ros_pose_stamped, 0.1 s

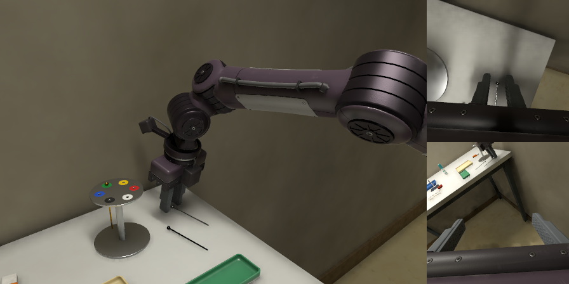R 416 -74 112, 22 89 -40, 88 -35 -32, 110. L 611 531 14, 25 8 -97, 31 -95 0, 24. Camera 0 838 460, 75 -51 -42, -56 -83 0
right_pose: {position: {x: 0.4161, y: -0.0743, z: 0.1123}, orientation: {x: -0.737, y: -0.393, z: -0.366, w: 0.410}}
right_gripper: {position: 0.1100}
left_pose: {position: {x: 0.6112, y: 0.5310, z: 0.0142}, orientation: {x: -0.979, y: -0.155, z: -0.129, w: 0.020}}
left_gripper: {position: 0.0240}

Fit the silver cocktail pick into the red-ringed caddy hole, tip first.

right_pose: {position: {x: 0.4165, y: -0.0741, z: 0.1121}, orientation: {x: -0.737, y: -0.393, z: -0.366, w: 0.411}}
left_pose: {position: {x: 0.6115, y: 0.5307, z: 0.0123}, orientation: {x: -0.979, y: -0.154, z: -0.129, w: 0.019}}
left_gripper: {position: 0.0000}
